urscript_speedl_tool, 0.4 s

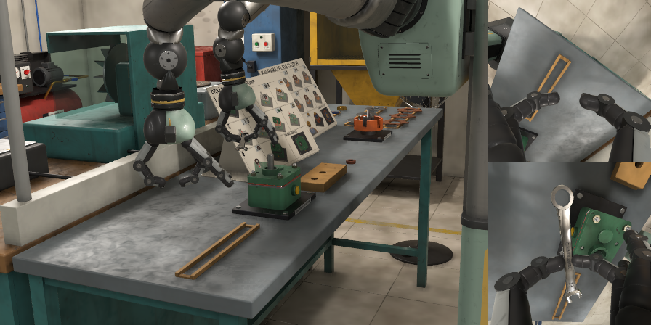R -14 350 1567, 12 99 -1, 99 -12 -7, 7, tips 0 -15 129, 23 78 145, 0 10 132, -23 78 145. L -143 332 1125, -1 100 0, -100 -1 -6, 24, tips 0 22 129, 23 -102 129, 0 -20 130, -23 -101 131. Base. Camera 511, -1 25 97, 100 4 0

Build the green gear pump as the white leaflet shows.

speedl(in_tool([0.096, -0.100, 0.028, -0.07, 0.18, -1.33]), a=5) # right
rq_move(255) # right
set_thumb([0.000, 0.000, 0.000]) # right
set_index([0.000, 0.000, 0.000]) # right
set_middle([0.000, 0.000, 0.000]) # right
set_ring([0.000, 0.000, 0.000]) # right
speedl(in_tool([0.000, 0.000, 0.000, 0.00, 0.00, 0.00]), a=5) # left
rq_move(206) # left
set_thumb([0.000, 0.000, 0.000]) # left
set_index([0.000, 0.000, 0.000]) # left
set_middle([0.000, 0.000, 0.000]) # left
set_ring([0.000, 0.000, 0.000]) # left
set_base([0.000, 0.000, 0.000])
